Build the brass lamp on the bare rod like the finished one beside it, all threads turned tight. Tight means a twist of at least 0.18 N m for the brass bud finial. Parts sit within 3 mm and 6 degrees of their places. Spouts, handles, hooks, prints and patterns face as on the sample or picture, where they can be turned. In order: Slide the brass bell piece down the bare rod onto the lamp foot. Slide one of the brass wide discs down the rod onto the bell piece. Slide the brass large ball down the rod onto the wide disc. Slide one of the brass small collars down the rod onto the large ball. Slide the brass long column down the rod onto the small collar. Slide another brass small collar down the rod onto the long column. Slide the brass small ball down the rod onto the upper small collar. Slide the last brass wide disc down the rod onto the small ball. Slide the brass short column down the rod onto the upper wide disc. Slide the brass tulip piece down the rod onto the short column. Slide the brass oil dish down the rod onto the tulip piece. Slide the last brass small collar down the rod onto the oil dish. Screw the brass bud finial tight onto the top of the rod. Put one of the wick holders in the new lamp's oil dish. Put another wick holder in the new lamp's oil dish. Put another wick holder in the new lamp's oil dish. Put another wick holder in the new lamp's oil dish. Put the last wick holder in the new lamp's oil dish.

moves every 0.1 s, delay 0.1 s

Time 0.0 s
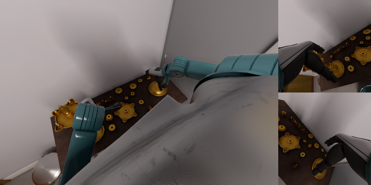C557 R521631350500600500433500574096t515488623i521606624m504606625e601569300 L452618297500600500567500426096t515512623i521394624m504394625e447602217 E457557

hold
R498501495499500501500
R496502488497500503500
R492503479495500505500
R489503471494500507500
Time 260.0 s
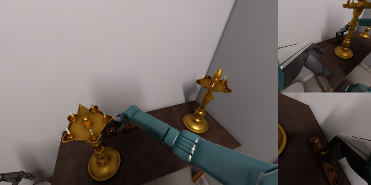C538 R469651355500600500427500568001t515534624i517557625m506544567e542593293 L401622272567574502504499400048t515496625i515410626m506456574e386582178 E482538

R500494500
R500488500m500501498
R503483501500501500500
R507480501
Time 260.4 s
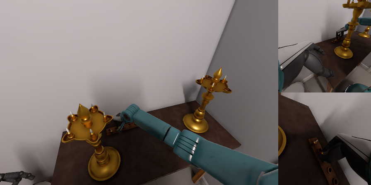C538 R469648355500600500427500568001t515535624i517557625m506544564e544592294 L401622272567574502504499400048t515496625i515410626m506456574e386582178 E482538

R513472503500502500500
R518464504500503500500
R524459507500503500500
R528457509499503500500
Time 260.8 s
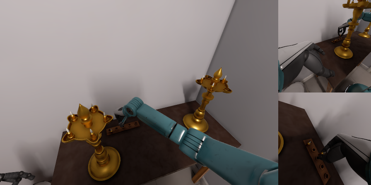C538 R476635356500600500429500570001t515535624i517557625m506545564e551591296 L401622272567574502504499400048t515496625i515410626m506456574e386582178 E482538

R531457512499503500500
R532458513500502500500
R535460513500502500500
R536461515500502500500t503511497m500501499
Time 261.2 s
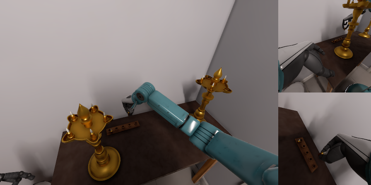C538 R489617361500600500432500573001t515535624i517557625m506545564e561587300 L401622272567574502504499400048t515496625i515410626m506456574e386582178 E482538

R538464516
R538465516500501500500
R539466516499502500500
R540467517
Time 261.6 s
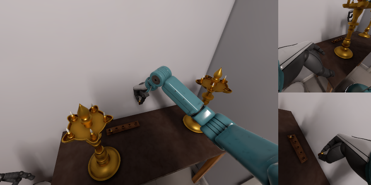C538 R505601368500600500433499574001t516535624i517557625m506546563e570580304 L401622272567574502504499400048t515496625i515410626m506456574e386582178 E482538

R542469517500501499500
R543470517500501499500
R543471517500502500500
R543471517
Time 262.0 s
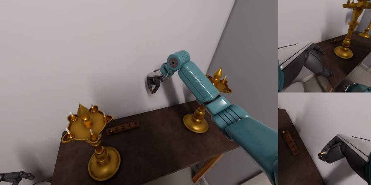C538 R523588375500600500435500576001t516535624i517557625m506546563e578572306 L401622272567574502504499400048t515496625i515410626m506456574e386582178 E482538

R544473517500501500500
R545474517500501500500
R547475516500502499500
R547476515
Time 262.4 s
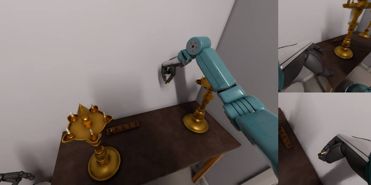C538 R542577382500600500436500577001t516535624i517557625m506546563e584563308 L401622272567574502504499400048t515496625i515410626m506456574e386582178 E482538

R548478513
R549481512500501500500
R551484510
R552487507
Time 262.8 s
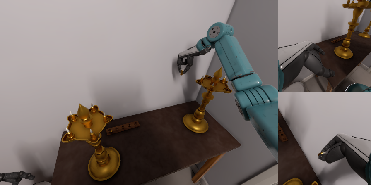C538 R563568387500600500437500578001t516535624i517557625m506546563e589553309 L401622272567574502504499400048t515496625i515410626m506456574e386582178 E482538

R554493503
R553500499
R546507495
R537511492500499499500
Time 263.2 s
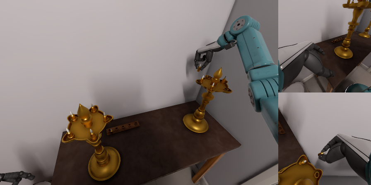C538 R585566387500600500437500578001t516535624i517557625m506546563e594547307 L401622272567574502504499400048t515496625i515410626m506456574e386582178 E482538

R525511492
R515508494500499500500
R507504497
hold
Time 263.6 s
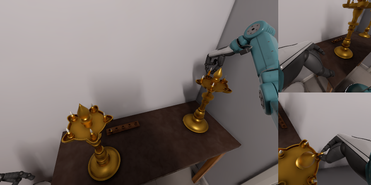C538 R595570384500600500436500577001t516535624i517557625m506546563e598548304 L401622272567574502504499400048t515496625i515410626m506456574e386582178 E482538

hold
hold
R500501500
R500504500
R500506501
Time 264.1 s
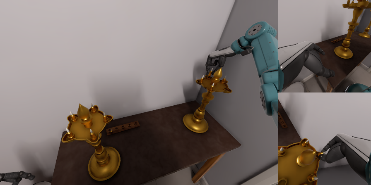C538 R595570384500600500436500577001t516535624i517557625m506546563e598549304 L401622272567574502504499400048t515496625i515410626m506456574e386582178 E482538

R500506501
R500506500
R500506499
R500506500
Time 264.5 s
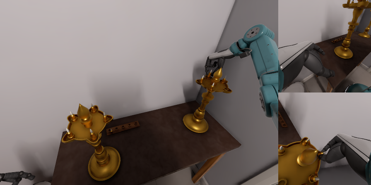C538 R595573384500600500436500577001t516535624i517557625m506546563e598550304 L401622272567574502504499400048t515496625i515410626m506456574e386582178 E482538

R500505500
R500503500
hold
hold
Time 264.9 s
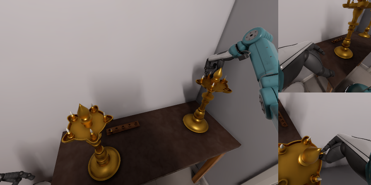C538 R595575384500600500436500577001t516535624i517557625m506546563e598551303 L401622272567574502504499400048t515496625i515410626m506456574e386582178 E482538

Rt501506498i500494498
Rt500501500i500499500
Rt500499500i500501500
Rt500499500i500501500
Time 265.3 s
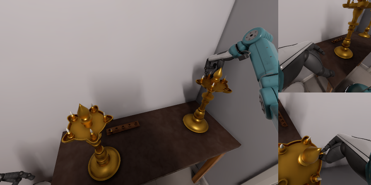C538 R595575384500600500436500577003t516534625i516558626m506546563e598551304 L401622272567574502504499400048t515496625i515410626m506456574e386582178 E482538

Rt500498500i500502500
Rt500497500i500503500
Rt500493500i500508500m500500502
Rt500491500i499510500m500498507
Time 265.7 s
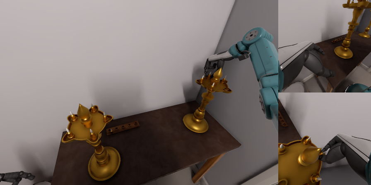C538 R595575384500600500436500577007t516531625i516561626m506546563e598551304 L401622272567574502504499400048t515496625i515410626m506456574e386582178 E482538

Rm500499504
Rm500499506
Rm500500505
Rm500500505
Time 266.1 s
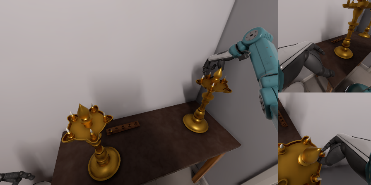C538 R595575384500600500436500577018t516523625i515570626m506544570e598551304 L401622272567574502504499400048t515496625i515410626m506456574e386582178 E482538

hold
Rm500500502
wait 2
R500499500
R500497500
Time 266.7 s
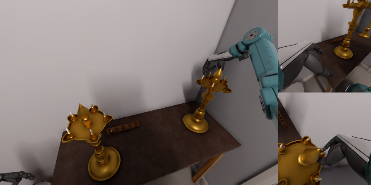C538 R595575384500600500436500577019t516523625i515570626m506544574e598551304 L401622272567574502504499400048t515496625i515410626m506456574e386582178 E482538

R500493500
R500486500
R500478501
R500470502499502501500
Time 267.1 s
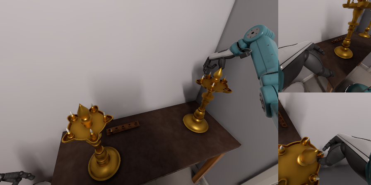C538 R595570384500600500436500577019t516523625i515570626m506544574e597547305 L401622272567574502504499400048t515496625i515410626m506456574e386582178 E482538

R495464503498504503500
R484462503497506504500
R470470501496507505500
R458487498496506505500
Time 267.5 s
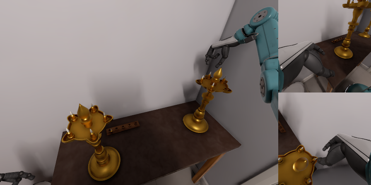C538 R591555385495600497442500581019t516523625i515570626m506544574e592538308 L401622272567574502504499400048t515496625i515410626m506456574e386582178 E482538

R452505495496504505500e497525501
R451516493497502505500
R452521491497501505500
R453524491497501505500
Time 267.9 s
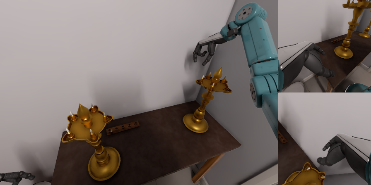C538 R570558383488599492446500584019t516523625i515570626m506544574e591550308 L401622272567574502504499400048t515496625i515410626m506456574e386582178 E482538

R454526491497501505500
R455527491498501504500
R456528490498500504500
R457529490498500504500
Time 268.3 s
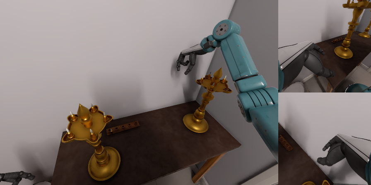C538 R551569379482598489447500585019t516523625i515570626m506544574e587562307 L401622272567574502504499400048t515496625i515410626m506456574e386582178 E482538

R458530490498500503500
R458531490498500503500
R458531489498500503500
R458531489498501503500
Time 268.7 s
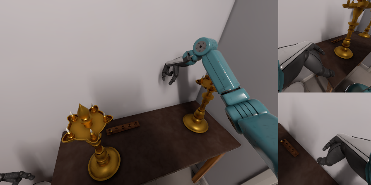C538 R532581375478596486447500585019t516523625i515570626m506544574e582572305 L401622272567574502504499400048t515496625i515410626m506456574e386582178 E482538

R459531489499501503500
R460532488499500503500
R460533487498500503500
R459533488
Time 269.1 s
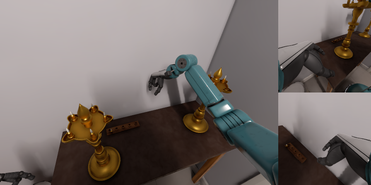C538 R515595370474595484448500585019t516523625i515570626m506544574e574581302 L401622272567574502504499400048t515496625i515410626m506456574e386582178 E482538

R460533488499501502500
R461533487499501503500
R461533486498501503500
R461534486498501502500
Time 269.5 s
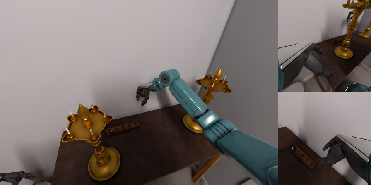C538 R497609365470594482449500586019t516523625i515570626m506544574e566588298 L401622272567574502504499400048t515496625i515410626m506456574e386582178 E482538

R461534486499501502500
R462534486499501503500
R463534485499502503500
R463535485499502502500e481509491
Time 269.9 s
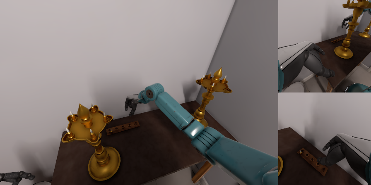C538 R481623359467592480450500587019t516523625i515570626m506544574e555594294 L401622272567574502504499400048t515496625i515410626m506456574e386582178 E482538

R465534485499502502500e484504495
R470531487500502502500
R475525489500502502500
R482519491
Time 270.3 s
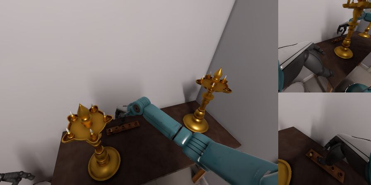C538 R467637353463591480453500588019t516523625i515570626m506544574e548596291 L401622272567574502504499400048t515496625i515410626m506456574e386582178 E482538

R489511495500501500500
R496505498
hold
hold
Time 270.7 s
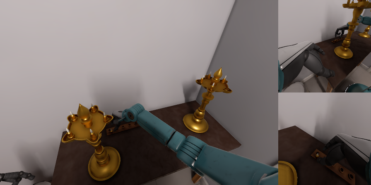C538 R462641351463591481454500589019t516523625i515570626m506544574e545597290 L401622272567574502504499400048t515496625i515410626m506456574e386582178 E482538

hold
hold
R495510499t500503500i500496500
R491520499t500506500i500493500
R490522499
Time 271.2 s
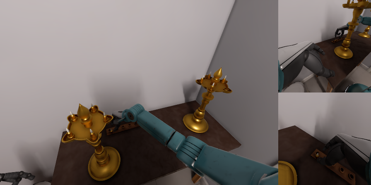C538 R461644351463591481454500589017t516524625i515568626m506544574e543596289 L401622272567574502504499400048t515496625i515410626m506456574e386582178 E482538

R492517499t499505500i500493500
R495512499t499505500i500493500
R497508499t500505500i501493500
Rt500505500i501492500
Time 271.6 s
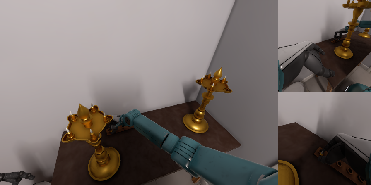C538 R458651351463591481454500589005t515531625i516559626m506544574e539596289 L401622272567574502504499400048t515496625i515410626m506456574e386582178 E482538

Rt500505500i501493500
Rt500503499i500495498
Rt501507497i501492496m500500498
Rt501512496i502489495m500500497
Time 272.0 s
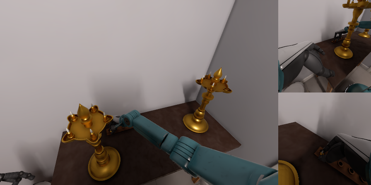C538 R458651350463591481454500589002t515532625i516556626m506544574e539596289 L401622272567574502504499400048t515496625i515410626m506456574e386582178 E482538

Rm500500497
Rm500500497
Rm500500497
Rm500500497
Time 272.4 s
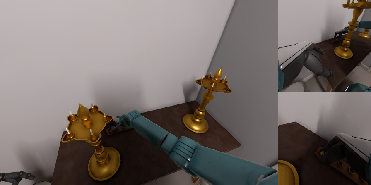C538 R458651350463591481454500589001t515533624i516555625m506544569e539596289 L401622272567574502504499400048t515496625i515410626m506456574e386582178 E482538

hold
Rt502511497m500500497
hold
R500499500
R500494500m500500497
